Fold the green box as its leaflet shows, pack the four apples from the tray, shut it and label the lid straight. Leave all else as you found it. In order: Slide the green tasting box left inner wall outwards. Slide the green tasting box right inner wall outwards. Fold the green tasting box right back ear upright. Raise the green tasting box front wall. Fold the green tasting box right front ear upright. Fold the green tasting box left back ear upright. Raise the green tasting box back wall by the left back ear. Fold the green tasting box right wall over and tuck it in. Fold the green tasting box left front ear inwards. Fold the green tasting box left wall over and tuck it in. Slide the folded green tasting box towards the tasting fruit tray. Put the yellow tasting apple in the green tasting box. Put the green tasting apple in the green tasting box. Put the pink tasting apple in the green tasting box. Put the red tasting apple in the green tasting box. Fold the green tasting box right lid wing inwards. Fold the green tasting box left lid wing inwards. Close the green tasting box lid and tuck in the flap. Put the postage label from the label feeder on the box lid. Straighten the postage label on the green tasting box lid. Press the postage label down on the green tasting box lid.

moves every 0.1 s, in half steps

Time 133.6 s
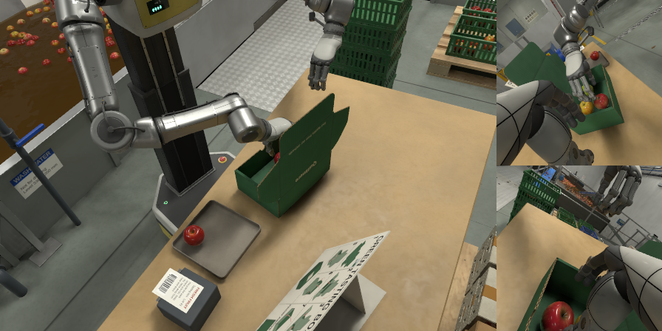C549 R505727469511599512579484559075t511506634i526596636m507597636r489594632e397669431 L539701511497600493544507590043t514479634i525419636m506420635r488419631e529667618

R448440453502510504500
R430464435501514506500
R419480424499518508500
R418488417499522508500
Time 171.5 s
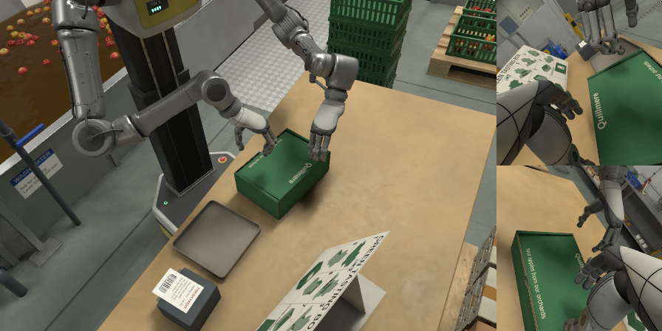C549 R483711448490599490599510500056t513516634i525588636m506588635r488588632e379674433 L536718457500600494543506590070t512490634i525404636m506403635r489403632e518681562

R432508413486422503500 L547466593493470507500i500501499m500504500r500503500
R430508413486422503500 L541462589493476507500i500499499
R430508413483424504500 L519448576493494507500t500503500e506502561
R430508411481426504500 L494436560491514505500
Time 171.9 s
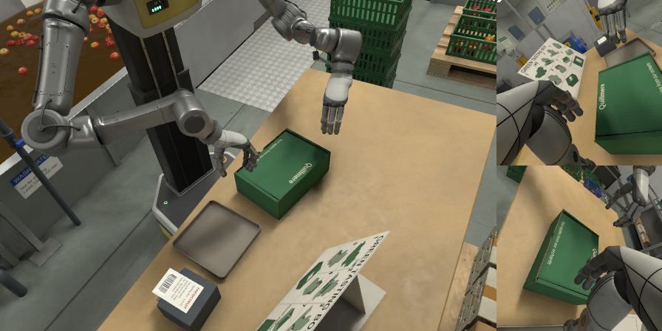C549 R469713430498597475584516552056t513515634i525587636m506587635r488587632e364653418 L543709474496599488529512595069t512492634i525407635m506406635r489406632e519684579

R430508411480426504500 L480438538492524503500
R430508411477426506500 L480452524494524501500
R430508411473428505500 L487474511
R430508413471430505500 L493490505500506502500
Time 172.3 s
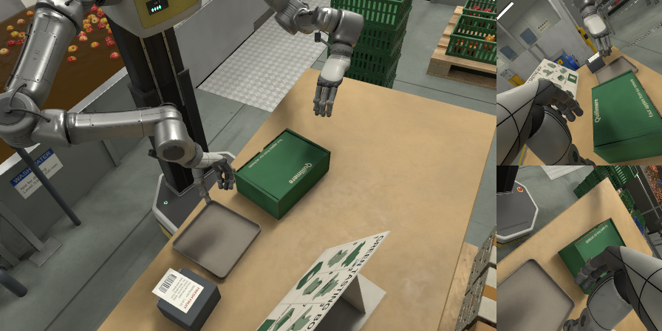C549 R456714411513591461546530584056t513515634i525587636m506587635r488587632e357636412 L539699480494599484542517589069t512492634i525407635m506406635r489406632e522682584

R428508414467432507500
R428508412465432507500
R430508413463432504500
R430508415459432504500
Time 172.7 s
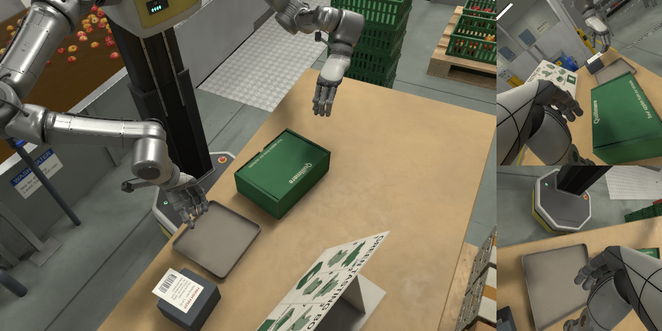C549 R442716392532581451501551586056t513515634i525587636m506587635r488587632e350627411 L539699480493599485542517589069t512492634i525407635m506406635r489406632e522681584

R428508412457434504500
R428510412459434504500
R430508411458434502500
R432508415460436502500
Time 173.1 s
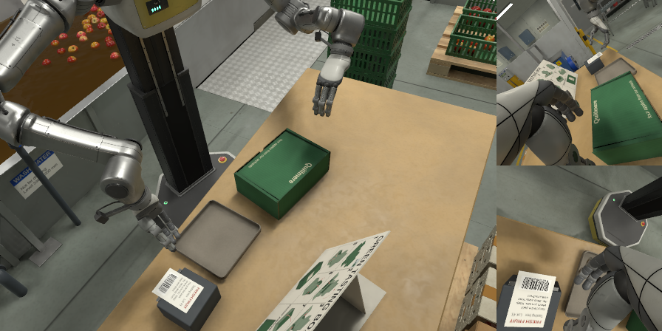C549 R428718373556567450464573558056t513515634i525587636m506587635r488587632e342622413 L539699480493599485542517589069t512492634i525407635m506406635r489406632e522681584

R444506432466448503500
R461502452476462502500
R480500476486480501500
R495498493
